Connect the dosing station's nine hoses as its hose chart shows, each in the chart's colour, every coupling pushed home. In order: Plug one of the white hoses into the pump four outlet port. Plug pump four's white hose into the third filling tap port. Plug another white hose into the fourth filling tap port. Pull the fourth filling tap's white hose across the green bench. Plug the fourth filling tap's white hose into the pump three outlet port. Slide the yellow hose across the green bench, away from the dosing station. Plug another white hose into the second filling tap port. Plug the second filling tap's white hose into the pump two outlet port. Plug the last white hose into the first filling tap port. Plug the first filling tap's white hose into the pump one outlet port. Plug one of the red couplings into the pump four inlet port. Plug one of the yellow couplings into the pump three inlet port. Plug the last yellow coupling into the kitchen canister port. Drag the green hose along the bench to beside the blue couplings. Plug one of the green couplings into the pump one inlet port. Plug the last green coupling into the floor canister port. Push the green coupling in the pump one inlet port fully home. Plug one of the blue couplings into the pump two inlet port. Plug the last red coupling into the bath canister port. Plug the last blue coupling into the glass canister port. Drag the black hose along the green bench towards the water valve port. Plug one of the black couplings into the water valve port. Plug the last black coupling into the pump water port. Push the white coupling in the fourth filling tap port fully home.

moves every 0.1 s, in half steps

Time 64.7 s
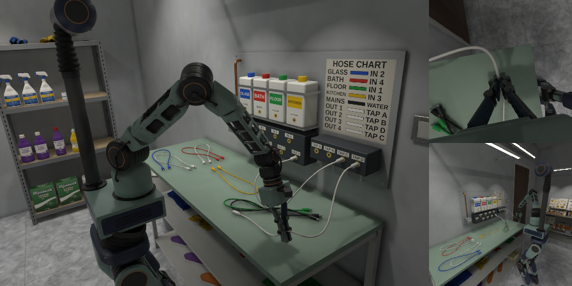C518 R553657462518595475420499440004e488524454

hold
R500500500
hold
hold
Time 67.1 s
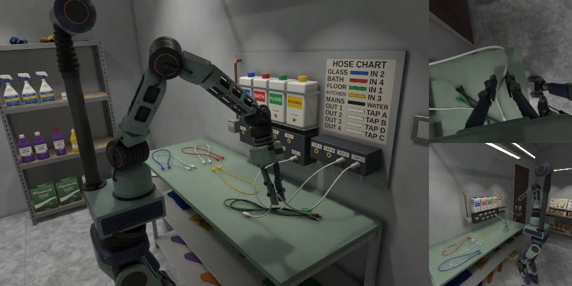C518 R547623471519595475420500440023e469505460

R487500529500480500500
R489504521500472500500e490496495
R491504520498468498500e488494493
R491506520498466498500
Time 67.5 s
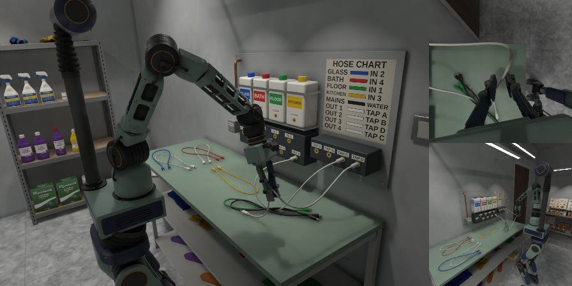C518 R545624476523595478431500428023e466503460

R491506522500464498500
R491506522500464498500
R489506523500464498490
R491506520500464498490
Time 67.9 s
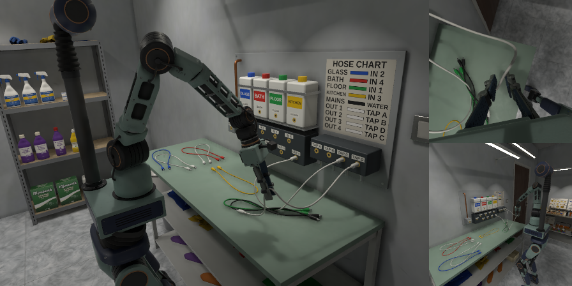C518 R543625481530594484453500412023e463502460

R491506522500464498490
R489508523498464498493e491502484
R489508521498464498500e493504482
R491508520500464498500
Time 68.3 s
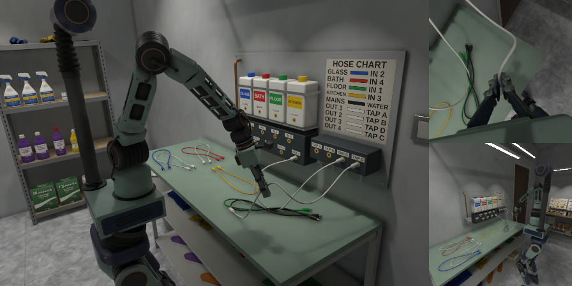C518 R540627487535593493483499402004e460502457

R491506520502464498500
R491508522502464498500
R491508520500464498500
R491508522500464498500
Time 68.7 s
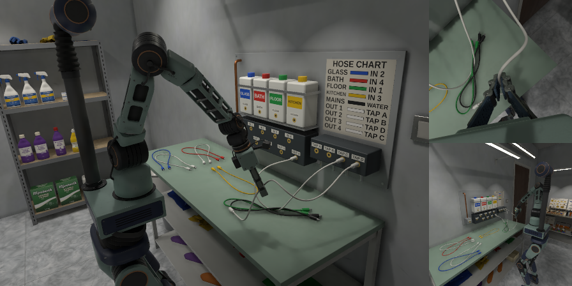C518 R538628491537593504510500401004e459503453

R491508522500464498500
R489510521502464498500e504520458
R489510521502464498500e506526452
R491508520502464498500
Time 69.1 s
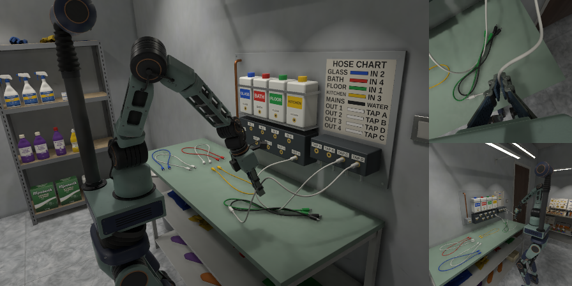C518 R536630496536592514537500407004e460507445

R491508522502464498500
R491510520502464498500
R489510521502464498500
R489510521502464498500
